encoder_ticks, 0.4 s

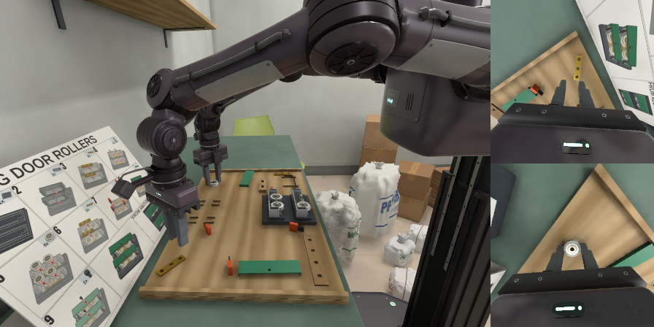R joints 95 11 -126 47 -66 27 -4, 638 -170 849, 0 0 -100, -70 -71 0, 34. L joints 103 17 -128 55 -68 29 3, 635 210 903, 0 0 -100, 81 -59 0, 24. Torso joints 708. Base. Camera 459 624 1221, 7 -93 -36, -100 -7 -4
3128,2169,617,2588,1299,2351,1998,34,3221,2239,594,2673,1274,2377,2087,24,708,0,0,2048

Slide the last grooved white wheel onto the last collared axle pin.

3171,2193,639,2646,1268,2342,2011,24,3222,2240,594,2675,1274,2376,2087,24,708,0,0,2048
